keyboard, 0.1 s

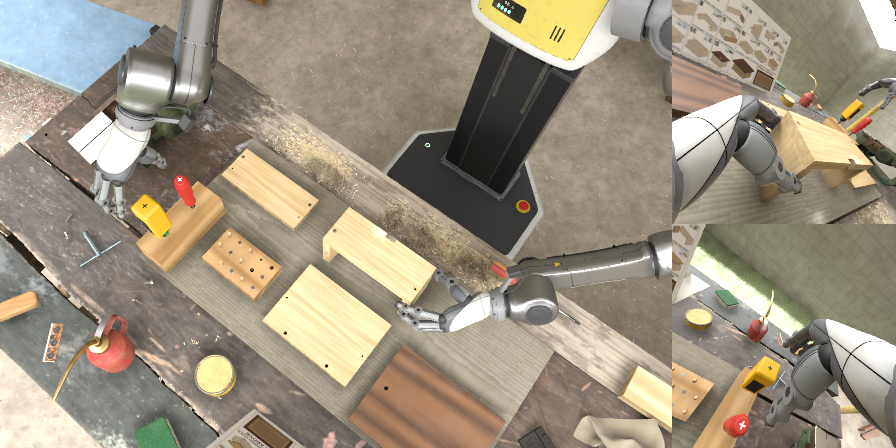R -341 977 495, 1 100 0, -62 1 -78, 104, tips 9 -9 133, 25 112 135, 7 112 135, -11 113 131. L 189 1163 359, -74 33 59, 62 0 78, 85, tips 10 0 135, 25 -102 137, 7 -100 136, -11 -100 131. Base. Camera 2055, 2 92 40, 100 -2 0

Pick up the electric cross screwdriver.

R> a1 x1 L> x15 thumb -1 0 0
